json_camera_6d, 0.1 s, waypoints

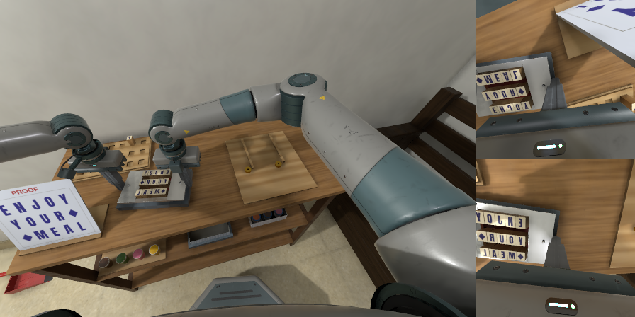R -179 88 652, 2 65 76, 100 -6 2, 0. L -418 99 642, -2 65 76, -100 4 -6, 0. Base. Camera 592, 0 -65 -76
{"right": {"position": [-0.179, 0.088, 0.652], "rotation": [-0.061, -0.761, 0.645, 0.998, -0.060, 0.024], "gripper": 0.000}, "left": {"position": [-0.418, 0.099, 0.642], "rotation": [0.066, 0.762, -0.644, -0.998, 0.038, -0.057], "gripper": 0.000}, "base": [0.000, 0.000, 0.000]}

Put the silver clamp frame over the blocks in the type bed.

{"right": {"position": [-0.179, 0.089, 0.652], "rotation": [-0.063, -0.763, 0.643, 0.998, -0.050, 0.038], "gripper": 0.000}, "left": {"position": [-0.419, 0.101, 0.642], "rotation": [0.061, 0.762, -0.645, -0.998, 0.044, -0.042], "gripper": 0.000}, "base": [0.000, 0.000, 0.000]}
